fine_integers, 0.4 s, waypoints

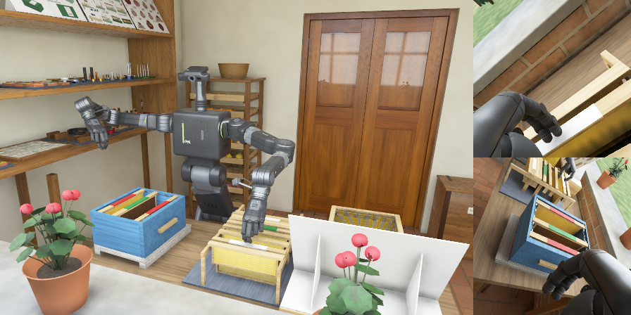R 358 -362 372, 0 0 -100, 34 94 0, 28, tips 15 25 124, 23 67 126, 7 68 125, -10 40 66, -21 39 59. L 569 503 174, -2 0 -100, -100 -4 2, 28, tips 15 -25 124, 23 -68 126, 6 -68 126, -10 -40 66, -22 -39 60. Base. Camera 1606 874 785, -89 -37 -27, -38 92 1
35845,-36197,37162,5420,30941,1,2757,1522,2525,12427,2330,6749,12566,683,6815,12533,-1004,4035,6629,-2115,3949,5922,56912,50286,17423,22590,-21666,-174,2760,1472,-2528,12442,2348,-6755,12566,620,-6820,12562,-1011,-4032,6576,-2160,-3909,5962,0,0,0

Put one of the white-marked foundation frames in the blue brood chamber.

35808,-36180,37182,5418,30952,-44,2814,1508,2537,12426,2332,6736,12564,680,6801,12528,-1013,4016,6589,-2167,3950,5870,58599,50432,17280,22968,-21998,483,2846,1464,-2474,12441,2344,-6741,12564,616,-6804,12557,-1019,-4041,6538,-2064,-3910,5929,-13,36,0
